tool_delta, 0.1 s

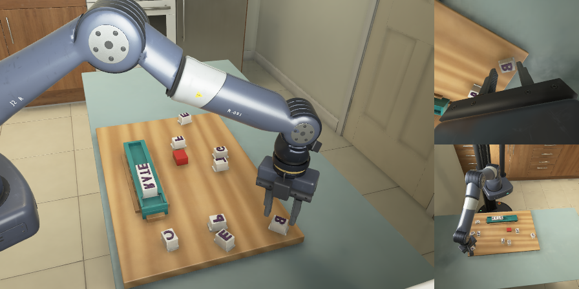R 158 559 580, 0 100 0, 90 0 -43, 44. Base. Camera 623, 3 56 83, 100 -5 0

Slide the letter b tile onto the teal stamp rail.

R500500514 B500500500
